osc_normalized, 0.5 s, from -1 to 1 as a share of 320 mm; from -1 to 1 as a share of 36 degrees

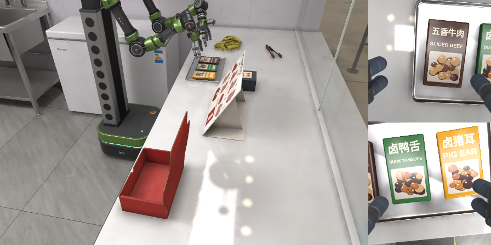R 593 -94 935, 28 0 -96, 0 -100 1, 93, tips 0 -55 146, 12 55 147, -12 55 147. L 606 97 935, 27 0 -96, 0 -100 0, 93, tips 0 55 146, 12 -54 146, -12 -54 146. Base. Camera 922 -1783 1661, -20 78 -60, 97 24 -1

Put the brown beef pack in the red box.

[-0.008, 0.084, -0.081, 0.000, 0.065, 0.022, -0.48, 0.000, 0.000, 0.000, 0.000, 0.000, 0.000, 0.000, 0.000, 0.000, 0.040, -0.065, -0.080, 0.000, 0.064, 0.001, -0.47, 0.000, 0.000, 0.000, 0.000, 0.000, 0.000, 0.000, 0.000, 0.000, 0.000, 0.000, 0.000]
